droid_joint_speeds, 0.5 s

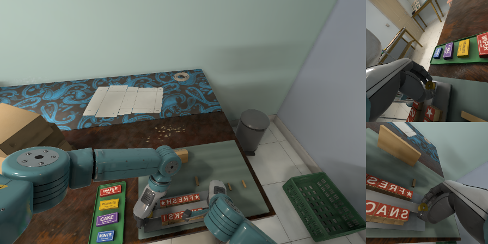R joints -7 16 -38 120 -28 -85 64, 326 -154 800, 0 0 -100, 91 -41 0, 22, tips 17 28 124, 24 64 126, 6 64 125. L joints 69 1 -110 71 91 -95 -147, 328 67 799, 0 1 -100, 75 -67 0, 22, tips 13 -28 124, 24 -64 125, 6 -66 125. Torso joints 363. Base. Camera 129 -14 1421, 69 -12 -72, -18 -98 0

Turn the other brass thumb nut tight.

[0.45, 0.96, -0.32, 0.06, 1.39, 1.05, -1.22, 0.69, 0.000, -0.009, 0.000, 0.000, 0.010, 0.000, 0.000, 0.007, 0.000, -0.16, 0.52, 0.39, 0.20, 0.33, 0.58, 1.25, 0.71, 0.000, 0.007, 0.000, 0.000, -0.008, 0.000, 0.000, -0.006, 0.000, 0.000, 0.000, 0.000, 0.000]
